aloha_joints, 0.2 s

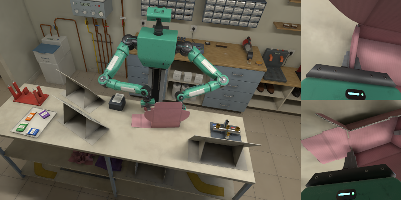R joints 56 22 -77 106 -130 82 -110, 529 21 89, 22 23 -95, -16 97 19, 0. L joints 48 56 -82 120 30 -75 84, 499 263 24, 41 8 -91, 20 -98 0, 9. Torso joints 746. Base. Camera 1627 155 1308, -71 -9 -70, -16 99 4
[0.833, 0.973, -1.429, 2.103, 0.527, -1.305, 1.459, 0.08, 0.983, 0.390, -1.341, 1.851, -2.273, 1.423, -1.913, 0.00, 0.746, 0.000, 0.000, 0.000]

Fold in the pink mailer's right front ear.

[0.828, 0.972, -1.432, 2.098, 0.514, -1.299, 1.462, 0.04, 1.038, 0.357, -1.348, 1.845, -2.136, 1.584, -1.915, 0.00, 0.746, 0.000, 0.000, 0.000]
